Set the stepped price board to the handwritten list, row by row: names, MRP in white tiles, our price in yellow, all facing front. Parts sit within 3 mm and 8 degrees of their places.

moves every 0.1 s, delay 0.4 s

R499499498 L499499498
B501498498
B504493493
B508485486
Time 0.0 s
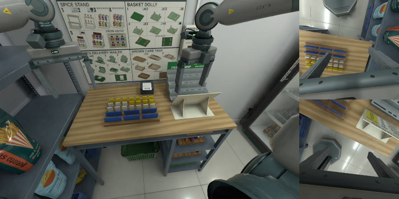C540 R546576364500600500590500544128e615489318 L427569346500600500410500457128e376516279 E475539

B511477479
B514470472
B518463466
B521456460
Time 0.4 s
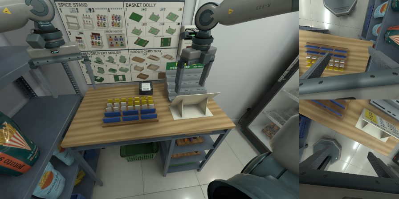C540 R546576364500600500590500544128e616489319 L428569346500600500410501457128e377516281 E475539

B523451455
B524447451
R502499499 B526442447
B528439443
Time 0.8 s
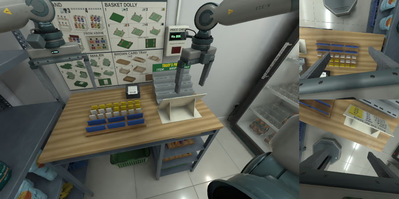C540 R546576364500600500590500544128e616489318 L428569346500600500410500457128e377516280 E475539

B529436441
B529435440
B529435440
B529436440
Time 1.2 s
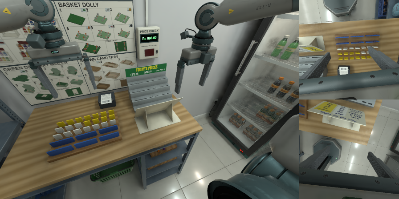C540 R546576364500600500590500544128e616489318 L428569346500600500410500457128e377516279 E475539

B528437442
B527439444
B526442447
B525447451
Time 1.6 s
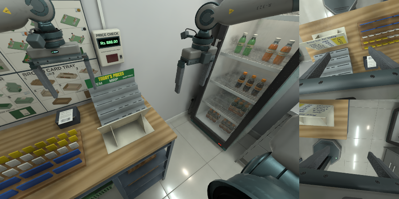C540 R546576363500600499590500544128e615489317 L428569346500600500410500457128e376516279 E475539

B522452456
B520458461
B517464467
B514472473
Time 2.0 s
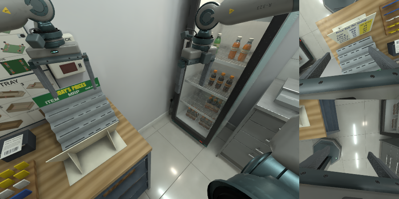C540 R546576363500600499590501544128e615489317 L427569345500600499410500457128e375516278 E475539

B510479479
B507486486
B503493494
hold
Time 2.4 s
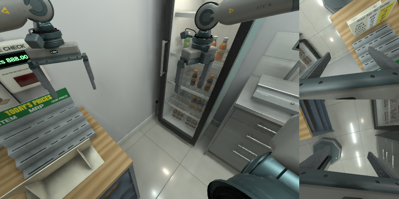C540 R545576363500600499590501544128e614488317 L427569345500600499410500457128e375516278 E475539

hold
hold
hold
hold
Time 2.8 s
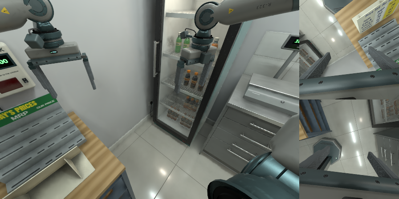C540 R545576363500600499590501544128e614488317 L427569345500600500410500457128e375516278 E475539

E504500
L499499498 E520500
E547501
E580501
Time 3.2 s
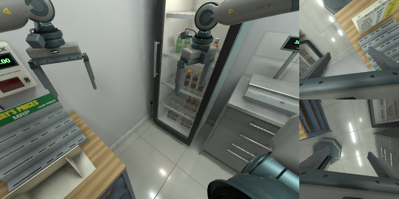C540 R546576364500600499590500544128e615489318 L427569346500600500410500457128e376516279 E475539

E610501
E635502
E651502
E658502
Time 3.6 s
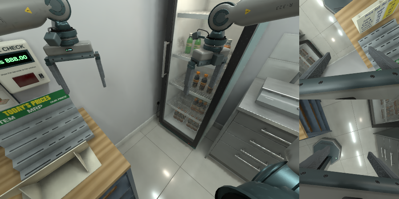C540 R566576355500600500596500529128e627489299 L447569356500600500404500471128e385516299 E484540

E656502
E644502
E623501
E594501
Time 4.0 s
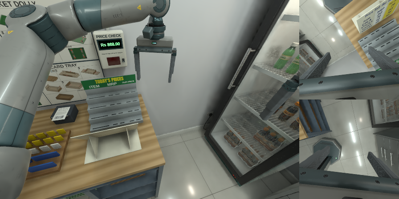C541 R626576296500600500595500469128e643489214 L528569365500600500405500532128e445516353 E519540

L498499500 E559501
hold
hold
hold
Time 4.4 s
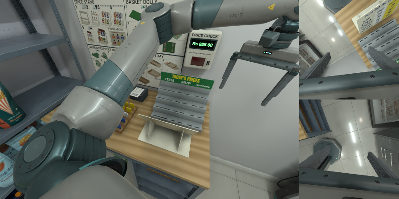C541 R641576219500600500563500423128e612488141 L596569330500600500437500577128e519515364 E551540

hold
hold
hold
L493500507500497500497
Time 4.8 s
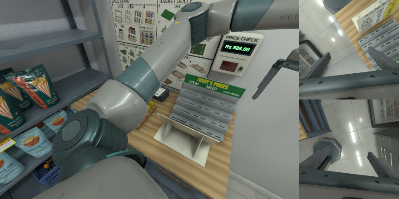C541 R639576205500600500555500417128e602488130 L606569320500600500445500584128e533515362 E557541

L487502515500494500500
L477505529500488500493
L467507541500483500485
L460509550500478500500
L456509555500476500492e449508532
L455510556500476500500e447509530
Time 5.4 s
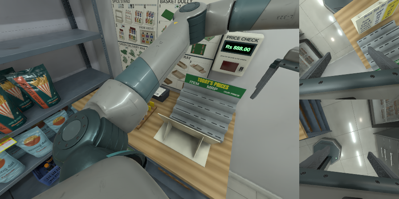C541 R639576205499600500555500417128e602488130 L603570324500600500440500580118e529516365 E557541

L455510556500476500492e446510528
L455510556500476500500e446512525
L455510556500476500492e447513522
L455510557500476501500e448514519
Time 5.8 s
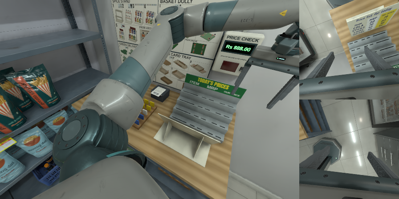C541 R639576205500600500555500417128e603488130 L590573340500600500422500563102e513519375 E557541

L455510557500475501492e449514516
L455510557500475501500e451514513
L455510556500475500492
L455510556501476500500
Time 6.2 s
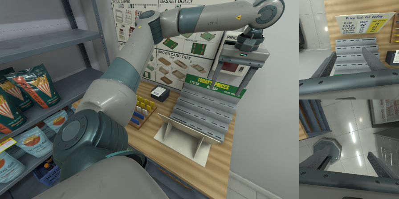C541 R639576205499600500555500417128e603489130 L576576359500600500408500539086e495523383 E557541

L455510556501476500492
L456510556501476500500
L456510556500476500492e461515503
L456510556500476501500e463512501
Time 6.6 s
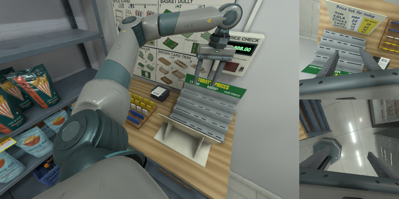C541 R639576205500600500555500417128e603488130 L561580377500600499401500512070e478528387 E557541

L455510556501475501492
L455510555501475501500
R499499499 L455510555501475500492
L456510555501476500500
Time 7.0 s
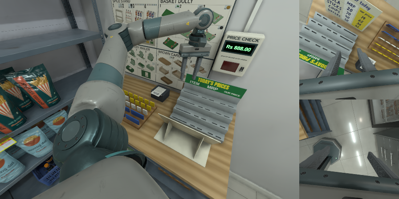C541 R639576205500600500555500417128e603488130 L547583395500600499401500485054e464533388 E557541

L456510556501476500492
L456510556501476500500
L456510556501475501492e488504498
L456510555501476501500
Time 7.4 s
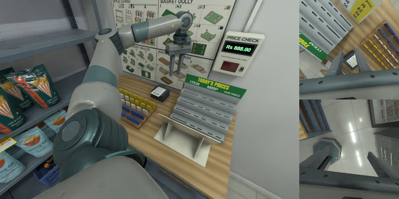C541 R639576205500600500555500417128e603488130 L533587414500600499409500458038e454538387 E557541

L457509555501476500494
L459509552501477500500
L462508548501479500500
L470506537501484501500
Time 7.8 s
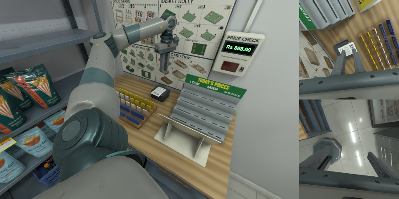C541 R639575205500600500555500417128e603488130 L519591432500600499424499435022e449540387 E557541

L479503525501489501500
L489501513502494500500
L496499505502497500497
hold
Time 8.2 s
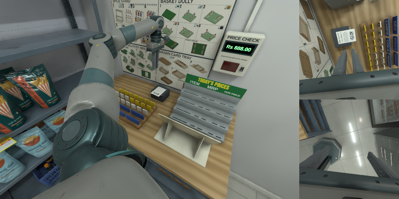C541 R639575205500600500555500417128e603488130 L506594448500600499442499419016e449541387 E557541

L500498499
hold
hold
hold
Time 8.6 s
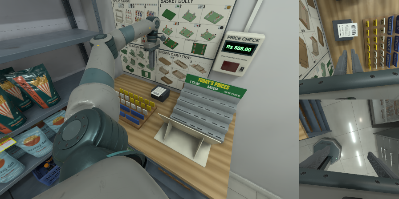C541 R639575205500600500555500417128e603488130 L503595452500600500447500415013e449541387 E557541

hold
hold
hold
L499497498
L499497497
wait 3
L495502494
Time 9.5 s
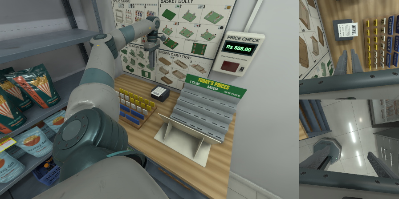C541 R639575205500600500555500417128e603488130 L503594451500600500447500416013e449541387 E557541

L488507487500500500503
L475515477
L464523467
L456528460
L453531456499500500505
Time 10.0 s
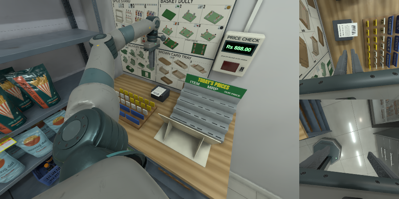C541 R639575205500600500555500417128e603488130 L502595451500600500446500416013e446542386 E557541

L452532454
L452533453
L452533453e445528466
L451533453499500500504e446530463
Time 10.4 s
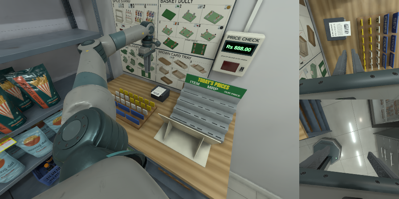C541 R639575205500600500555500417128e603488130 L492602441500600501446501416022e428550381 E557541

L451534453e451530462
L452535454e452529458
L454538455e456525457
L457541458499500500503e460522457
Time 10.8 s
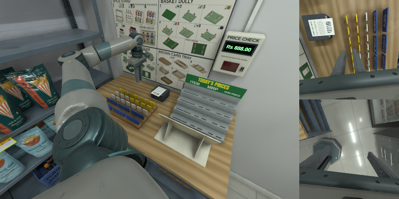C541 R640575205500600500555500417128e604488130 L476613426500600501447501416026e409559370 E557541

L464546465e468519462
L472546473
L483540483
L491530490
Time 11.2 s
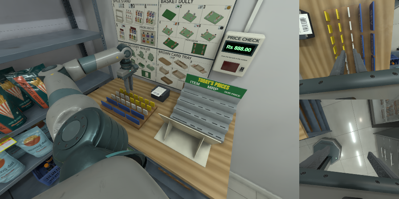C541 R640575205500600500555500417128e604488130 L461625412500600501447500416029e395568356 E557541

L497517496
hold
hold
hold
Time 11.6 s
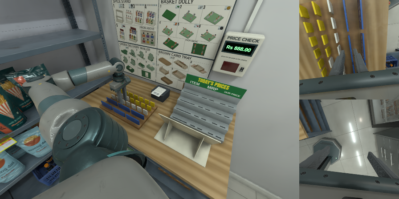C541 R640576205500600500555500417128e604488131 L453640404500600500446500416028e389572348 E557541

hold
L499507499
L499515499e501505500
L499520500e501503501
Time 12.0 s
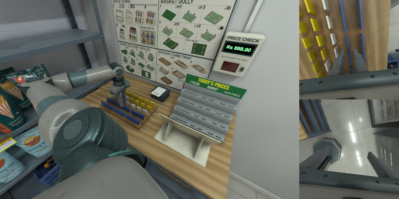C541 R640576205500600500555500417128e604488130 L453643403500600500446500416028e388572348 E557541

L499520500e501503501
L500514500
hold
hold
L499500498501499500472
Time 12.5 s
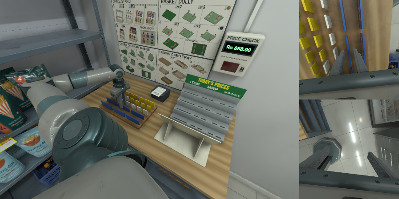C541 R640576205500600500555500417128e604488130 L452648403500600500447500415028e389572348 E557541

L499499498
hold
L500499499500500500500
L500497499
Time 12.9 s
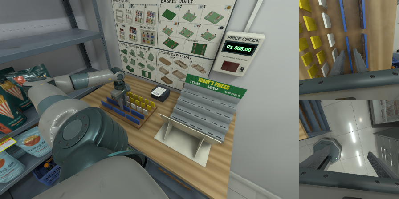C541 R640575205500600500555500417128e604488130 L452650404500600500447500416028e389572348 E557541

L500490499
L500480499
L503466499e500497501
L506457499500499500500e503498504
